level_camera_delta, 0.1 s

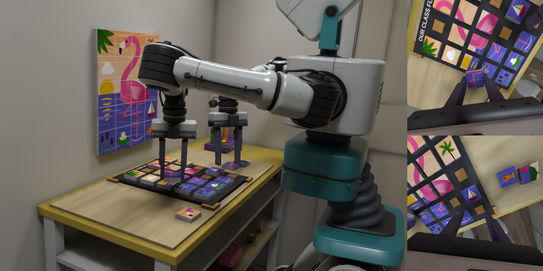R 104 373 1181, 6 99 -13, 90 0 44, 64. L -72 378 1029, 0 100 0, 100 0 7, 48. Base. Camera 455, 1 24 97, 100 -6 0

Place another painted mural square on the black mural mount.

R512500530503518501500 L517498521501482500497
